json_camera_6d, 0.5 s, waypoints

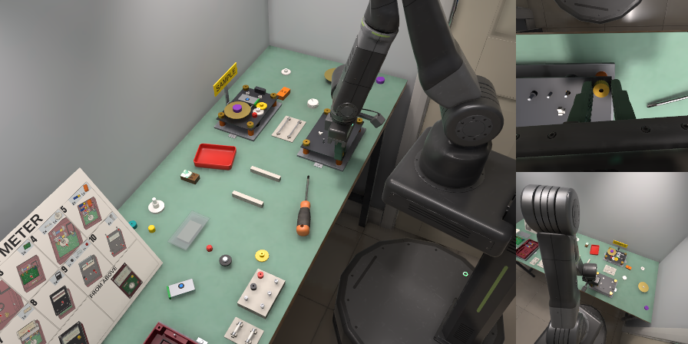R 223 -55 1256, 5 68 73, -41 68 -60, 23. Base. Camera 947, -5 -68 -73
{"arm": {"position": [0.223, -0.055, 1.256], "rotation": [0.910, 0.269, -0.314, -0.410, 0.684, -0.603], "gripper": 0.023}, "base": [0.000, 0.000, 0.000]}

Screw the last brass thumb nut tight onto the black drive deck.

{"arm": {"position": [0.223, -0.055, 1.257], "rotation": [0.420, 0.649, -0.634, -0.906, 0.337, -0.255], "gripper": 0.013}, "base": [0.000, 0.000, 0.000]}
